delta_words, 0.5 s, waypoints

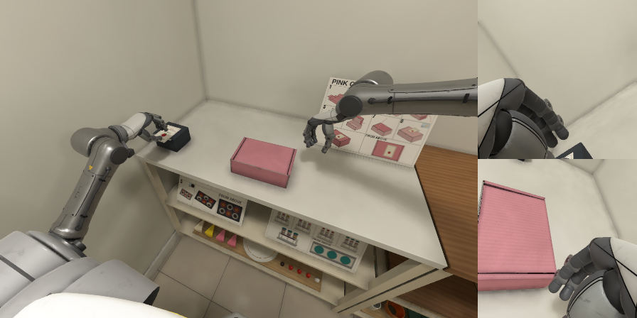R 270 413 501, 9 98 -15, -53 17 83, 40, tips 14 22 134, 25 79 136, 6 79 135, -11 79 131. L -298 418 587, 27 79 55, -32 61 -73, 21, tips 16 -32 134, 25 -70 136, 7 -69 135, -11 -70 131. Base. Head 25 43. Camera 1429, 0 69 73, 100 0 0

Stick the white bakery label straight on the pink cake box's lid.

R left 40 down 10 away 23 tipaway 0 close 1t500499500i500500500m500500500r500500500 L left 75 down 6 tipaway 1 ccw 1 tipleft 1 close 1t500500500 B500500500 E499500
